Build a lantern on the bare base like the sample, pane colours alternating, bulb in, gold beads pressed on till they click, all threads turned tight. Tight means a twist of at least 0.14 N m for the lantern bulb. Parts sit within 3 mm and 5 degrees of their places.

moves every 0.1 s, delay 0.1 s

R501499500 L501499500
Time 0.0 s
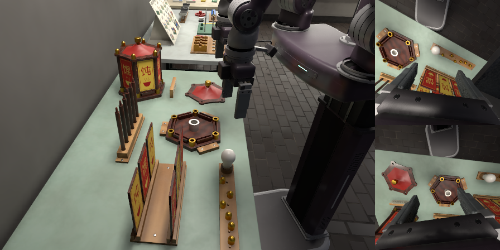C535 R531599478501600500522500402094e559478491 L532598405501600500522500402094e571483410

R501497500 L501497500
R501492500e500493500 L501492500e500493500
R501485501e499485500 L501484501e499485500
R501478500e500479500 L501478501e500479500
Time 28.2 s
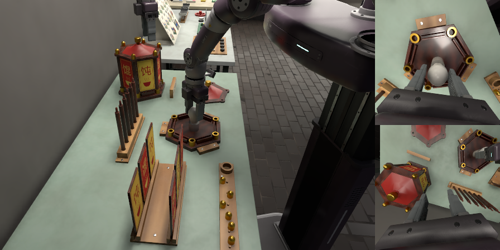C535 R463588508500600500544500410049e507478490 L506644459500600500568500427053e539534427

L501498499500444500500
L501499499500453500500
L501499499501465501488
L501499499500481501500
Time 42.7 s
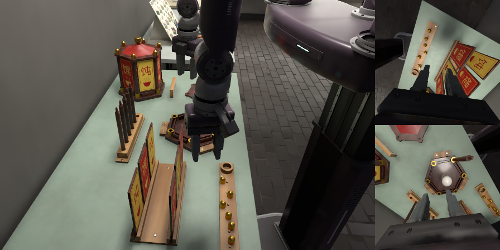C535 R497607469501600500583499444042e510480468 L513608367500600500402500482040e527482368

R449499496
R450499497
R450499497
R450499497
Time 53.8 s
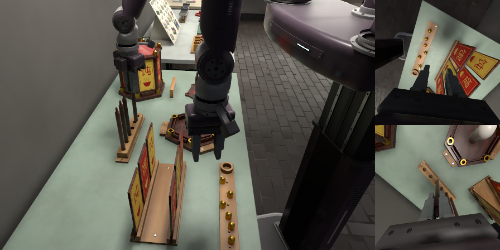C535 R455615458499600500583501444013e497500460 L514608367500600500402500482040e527482368

R546499521
R547499521
R545501521
R542504519
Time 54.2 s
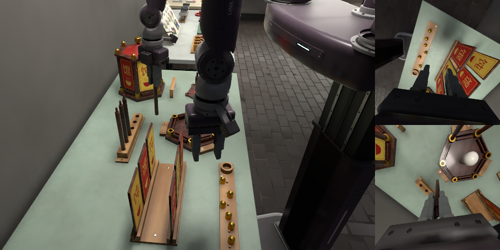C535 R474614467499600500583500444013e502492466 L514608367500600500402500482040e527482368

R532508514
R517513507
R507512502
R501505500
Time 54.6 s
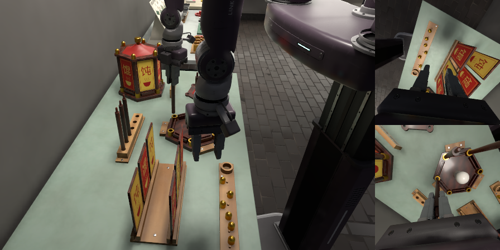C535 R487618474500600500583500444013e504492471 L514608367500600500402500482040e527482368

R501500500
hold
hold
hold
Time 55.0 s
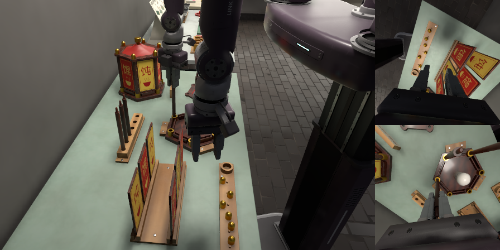C535 R487619474500600500583500444013e503493472 L513608367500600500402500482040e527482368

R502501500
R502503501
R502504501
R501505500
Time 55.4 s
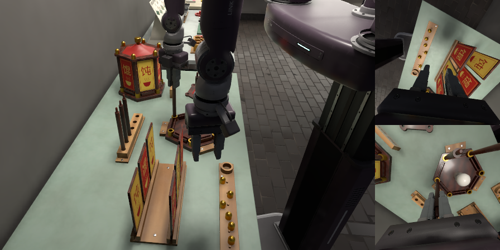C535 R488620474500600500583500444013e503494472 L514608367500600500402500482040e527482368

R501507500e494507501 Le501500500
R502509500
R501510500
R501509500
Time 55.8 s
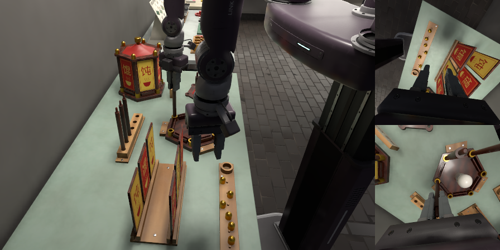C535 R488624474500600500583500444013e501497472 L514608367500600500402500482040e527482368

hold
R502500499
hold
hold
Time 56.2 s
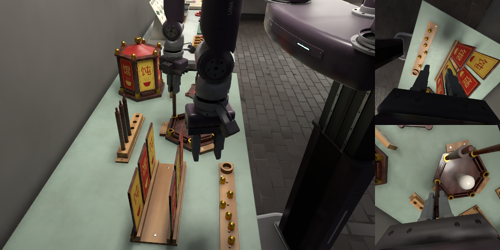C535 R488626474500600500583500444013e501499472 L514608367500600500402500482040e527482368

R501500499500500500513
hold
hold
hold
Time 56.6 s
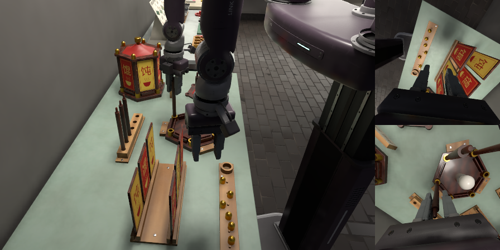C535 R488626474500600500583500444026e501500472 L514608367500600500402500482040e527482368

R501497500500499500504
R501489500
R501479500500500500509
R500466499
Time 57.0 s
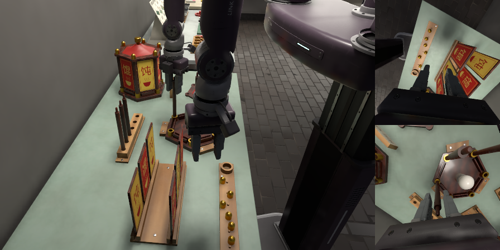C535 R488624474500600500583500445030e501498472 L514608367500600500402500482040e527482368

R497457496500500500503
R486463488
R474477479
R464489473
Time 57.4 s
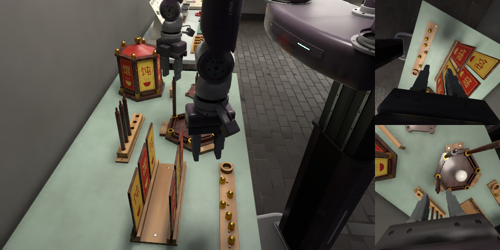C535 R485609472499600500583501445042e505484470 L514608367500600500402500482040e527482368

R458496469
R457499468
R458499468
R458499468
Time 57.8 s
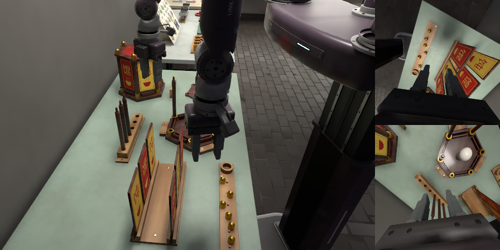C535 R468607459500600501583500445042e502488460 L513608367500600500402500482040e527482368

R461502470
R470513477
R480526485
R490537493
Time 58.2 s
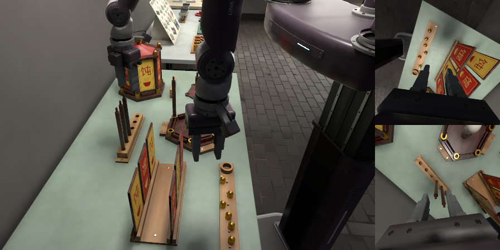C535 R452609447501600501583500445042e497499453 L514608367500600500402500482040e527482368

R497541498
R501535500
R502525501
R502513501
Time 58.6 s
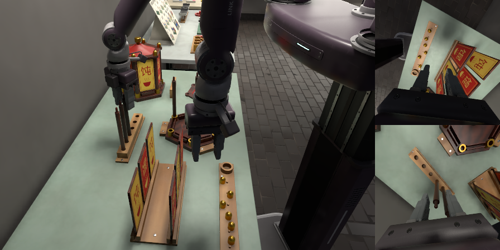C535 R449625444501600500583500445042e495515451 L513608367500600500402500482040e527482368

hold
hold
hold
hold
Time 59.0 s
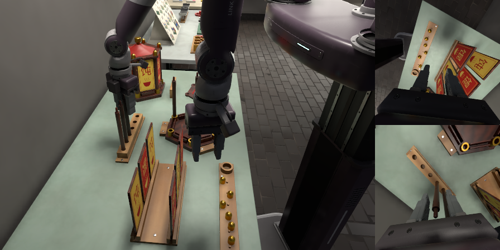C535 R449629445500600500583500445042e495519452 L514608367500600500402500482040e527482368

R500499501
R499499502500500500490
hold
hold
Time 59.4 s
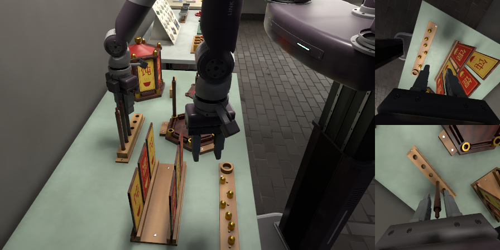C535 R448629445500600500583500445032e495519452 L514608367500600500402500482040e527482368

hold
R502499500500500500468
hold
R501499500
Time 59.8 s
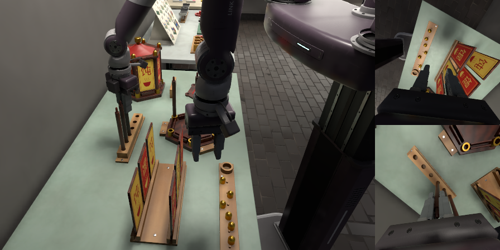C535 R448629445500600500583500445013e495519452 L514608367500600500402500482040e527482368

hold
R501498500
R501491500
R502481500
R505471500
R511466500
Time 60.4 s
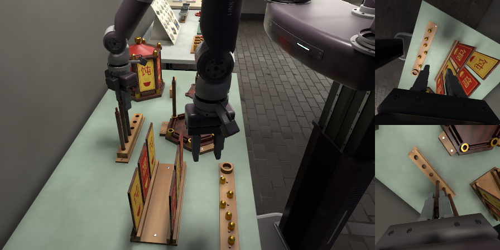C535 R448625445500600500583500445013e495515452 L513608367500600500402500482040e527482368

R525475500
R539487500
R548495499
R552498499
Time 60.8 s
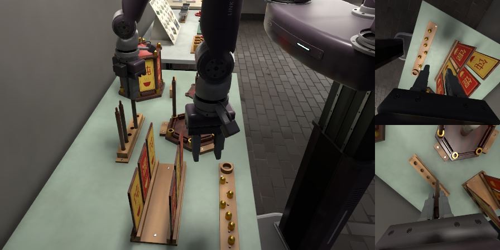C535 R458615445499600500583501445013e498500452 L514608367500600500402500482040e527482368

R553499500
R553500500
R554500499
R553499499
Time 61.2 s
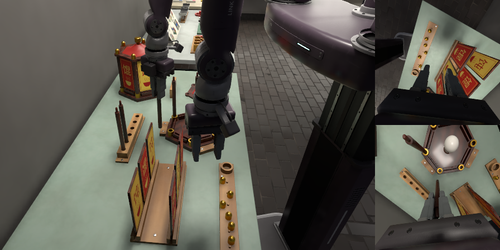C535 R480614446499600500583501445013e504491450 L514608367500600500402500482040e527482368

R552499500
R553500500
R553500500500500500500
R553500500
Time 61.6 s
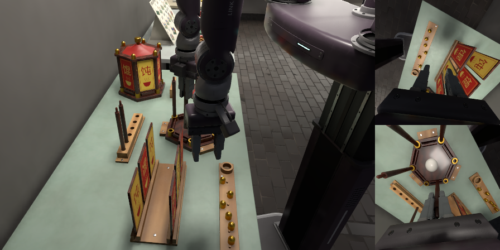C535 R503614446500600500583500445013e510487448 L514608367500600500402500482040e527482368

R549502499
R542506499
R528511500
R513513500
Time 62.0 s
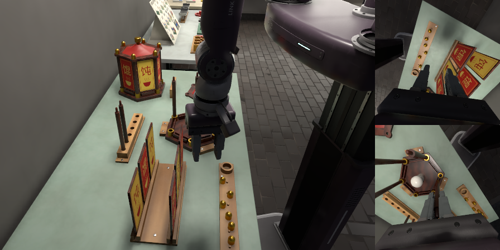C535 R523615446499600501583501445013e515489442 L514608367500600500402500482040e527482368

R505509500
hold
hold
hold
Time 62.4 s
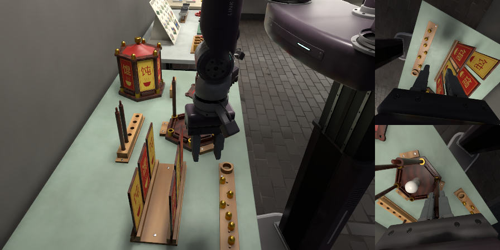C535 R527619446500600500583500445013e514493440 L513608367500600500402500482040e527482368

R502500503
R502502505
R501504504
R500506502
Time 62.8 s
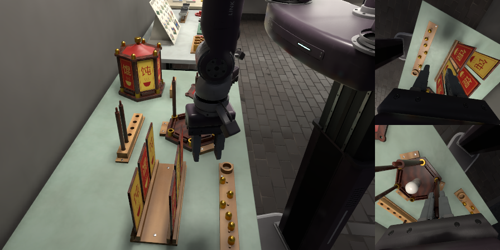C535 R527620447500600500583500445013e514494442 L514608367500600500402500482040e527482368

R501508500
R502510500
R501510500
R501508500
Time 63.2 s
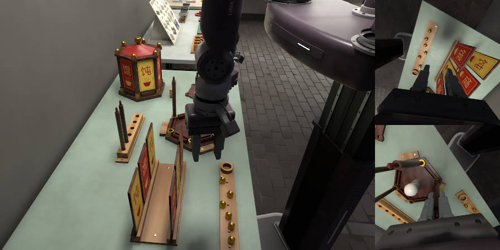C535 R527624448500600500583500445013e513498442 L514608367500600500402500482040e527482368

R501504500
hold
hold
R501500500500500500513
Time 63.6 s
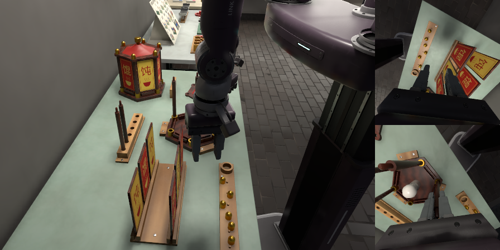C535 R527626448500600500583501445013e512501441 L514608367500600500402500482040e527482368

hold
hold
hold
R501497501500500500504
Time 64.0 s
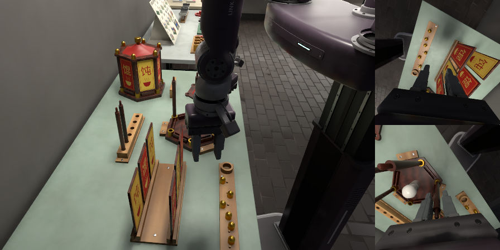C535 R527626448500600500583500445026e512501441 L514608367500600500402500482040e527482368

R501490501
R501481500500500500509
R500467500
R497458500500500500503
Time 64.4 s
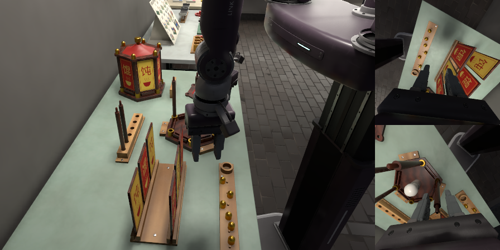C535 R527622448500600500583500445039e513496442 L514608367500600500402500482040e527482368

R485464498
R472475496
R459487495
R451496494
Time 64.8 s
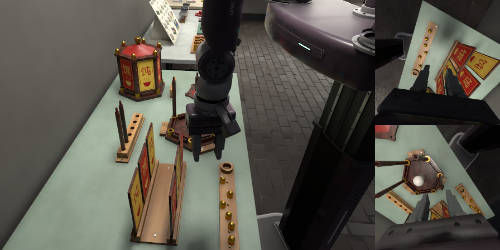C535 R520607447500600500583500445042e517480445 L514608367500600500402500482040e527482368

R448499493
R449499493
R450498493
R450498493
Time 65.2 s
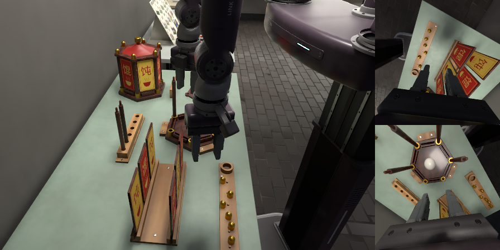C535 R498607443501600500583500445042e512480447 L513608367500600500402500482040e527482368

R449498493
R449499493
R450499493
R450499494
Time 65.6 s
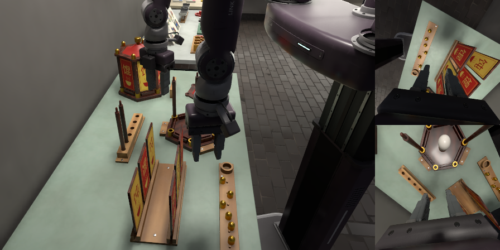C535 R475606440501600500583500445042e506486447 L514608367500600500402500482040e527482368

R450500494500501501500
R454503493
R466515495
R480528497
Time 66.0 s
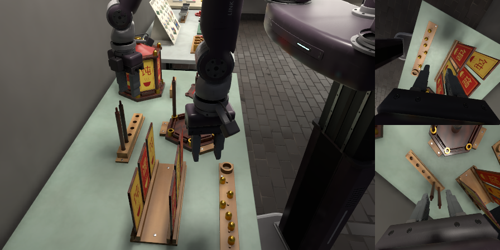C535 R454607436501600500583499444042e499498447 L514608367500600500402500482040e527482368

R491537498
R498540499
R501533500
R503524500
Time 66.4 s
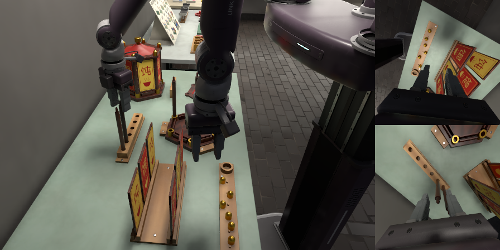C535 R447622435501600500583499444042e496515446 L514608367500600500402500482040e527482368

R502512500
hold
hold
hold
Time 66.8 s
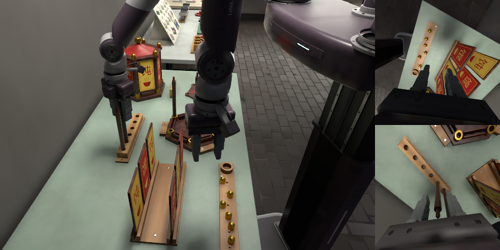C535 R448628435500600500583500444042e496521446 L514608367500600500402500482040e527482368

R502499500500500500460
R502499500500500500460
R501499500500500500473
hold
